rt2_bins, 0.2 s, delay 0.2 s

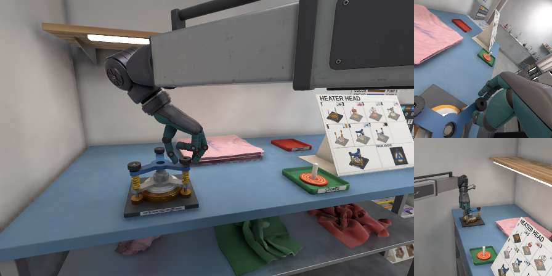R 514 389 117, 0 0 -100, 1 -100 0, 33, tips 15 24 122, 24 71 123, 6 71 123, -9 31 78, -18 32 70. Base. Camera 68 422 291, 95 -18 -26, -18 -98 2

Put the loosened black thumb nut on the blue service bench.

0 128 128 128 128 128 128 182 128 131 128 128 124 128 128 124 128 128 128 128 128 128 128 128 128 128
